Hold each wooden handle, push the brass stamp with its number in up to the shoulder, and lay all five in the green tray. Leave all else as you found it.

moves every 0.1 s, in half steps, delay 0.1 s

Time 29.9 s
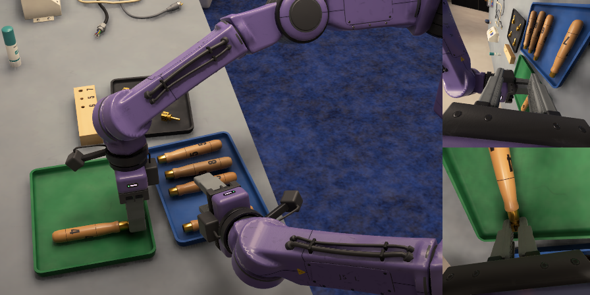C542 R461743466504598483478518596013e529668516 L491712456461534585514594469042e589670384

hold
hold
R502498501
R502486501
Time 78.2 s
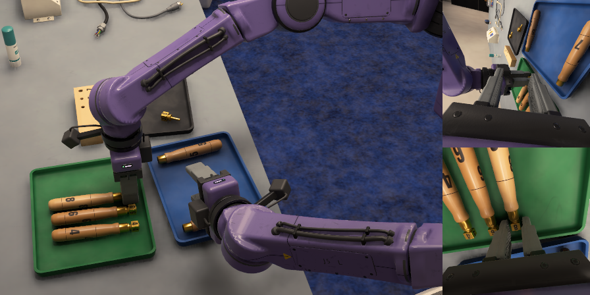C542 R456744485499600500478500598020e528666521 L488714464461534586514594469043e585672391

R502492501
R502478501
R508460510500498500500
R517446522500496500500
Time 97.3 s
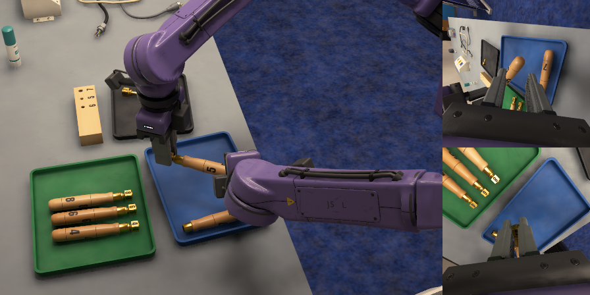C542 R474721485502600505536494593013e538636525 L504714466487565575510576436034e586656396

R484506506499556502500 L515494458464500493500
R486508507499554502500 L508496472474500495500
R484508506499556502500
R486506507499556502500 L502498494
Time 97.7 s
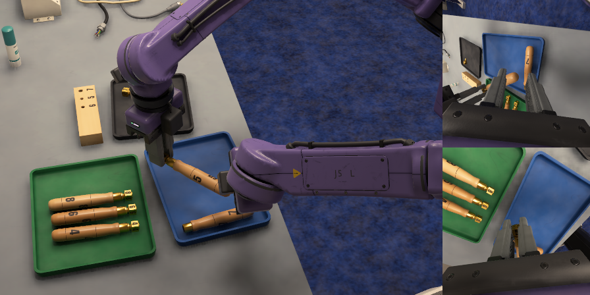C542 R471722486503600504561495579013e538638523 L506713459489578562513563423034e588647399

R485506505499556502500
R487506506499556502500
R487506506500554500500
R486508507500554500500
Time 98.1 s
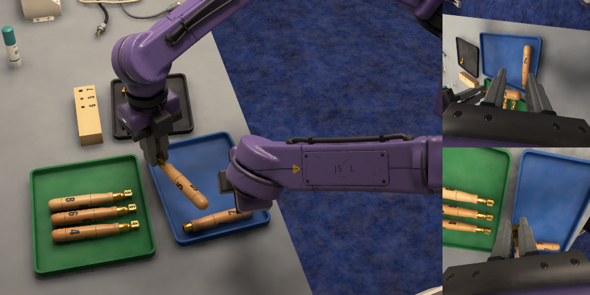C542 R469723487503600503582496557013e537639522 L506713459490579560513561422034e588646400

R484506506499554502500
R486508507499556502500
R486506507499556502500
R486506507499556502500
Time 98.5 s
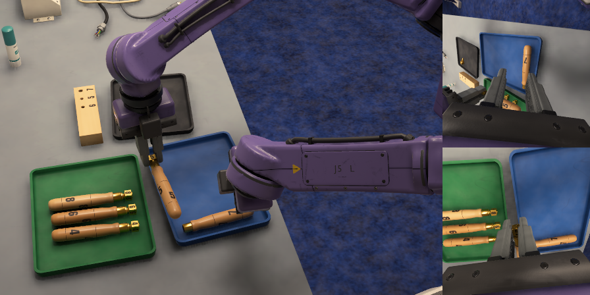C542 R467724488504600502595496531013e537641520 L506713459490579560513561422034e588646400

R486506507499556502500
R484506506499554502500
R485508505499554502500
R487508506500554500500
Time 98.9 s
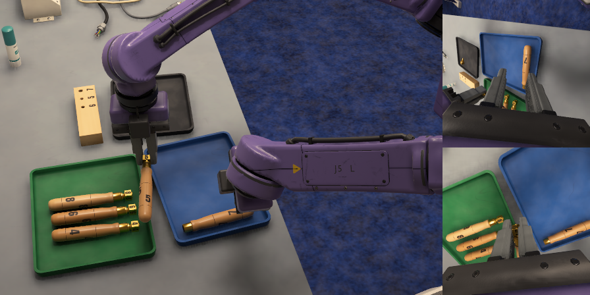C542 R464725489503600500600497502013e536642519 L506713459490579560513561422034e588646400

R487508506499556502500
R486506507502556501500
R486506507501556503500
R484506506501556503500
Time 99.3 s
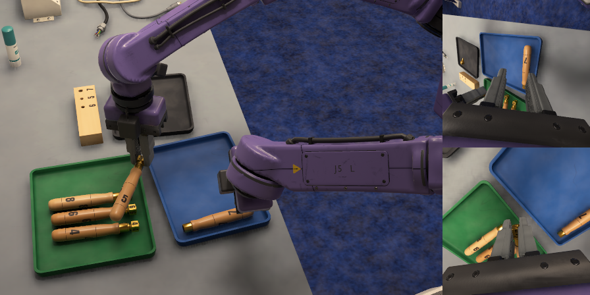C542 R462727490503600500596497473013e536644518 L506713459490579560513561422034e588646400

R486506507499556502500
R486508507500554500500
R486506507500554500500
R484506506502554501500
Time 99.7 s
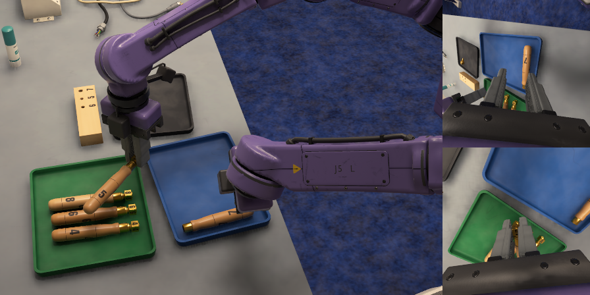C542 R460728491502600499584498446013e535646517 L506713459490579560513561422034e588646400

R487506506502556501500
R486508507501556503500
R487506506501556503500
R484508506501556503500
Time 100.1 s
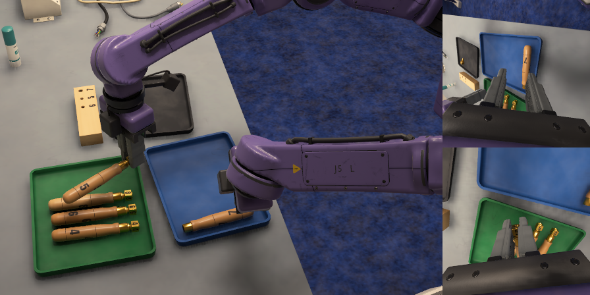C542 R458729492501600499565499424013e534649516 L506713459490579560513561422034e588646400

R486508507500554500500
R486508507500554500500
R486510507500552500500
R488520504502544501500
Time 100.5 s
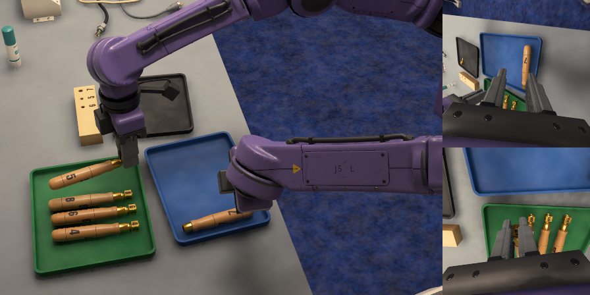C542 R455730493500600500541499409013e533652515 L506713459490579560513561422034e588646400

R491532504502534501500
R494548501502522501500
R497560501
R499560502
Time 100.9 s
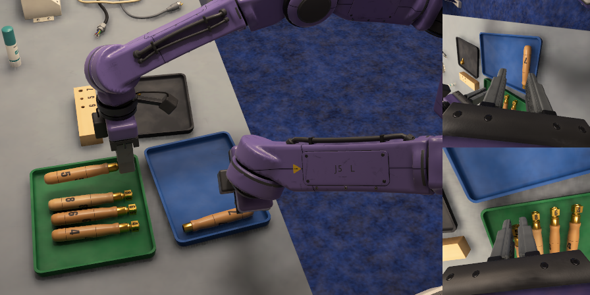C542 R454735494500600500524500403013e532656515 L506713459490579560513561422034e588646400

R500552500499502502500
R500534500
hold
hold
